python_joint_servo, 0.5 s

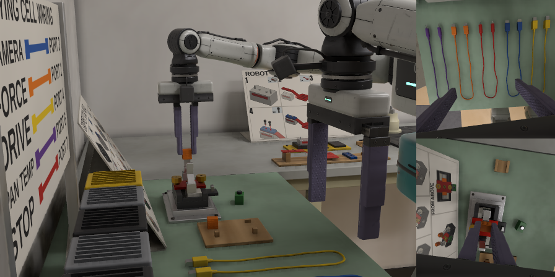R joints 91 41 -79 70 86 -101 113, 565 -310 140, 0 0 -100, -100 -8 0, 23. L joints 103 58 -84 120 -75 101 -107, 373 240 181, 0 0 -100, 17 -99 0, 128. Torso joints 330. Base. Camera 596 852 420, -7 -97 -21, -100 8 -2
right.servo_j([1.585, 0.720, -1.377, 1.216, 1.509, -1.766, 1.981])
right.gripper.move(0.023)
left.servo_j([1.797, 1.019, -1.467, 2.096, -1.316, 1.762, -1.862])
left.gripper.move(0.128)
torso.move(0.330)
base.move(0.000, 0.000, 0.000)

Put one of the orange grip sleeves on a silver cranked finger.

right.servo_j([1.559, 0.728, -1.379, 1.232, 1.500, -1.742, 1.986])
right.gripper.move(0.011)
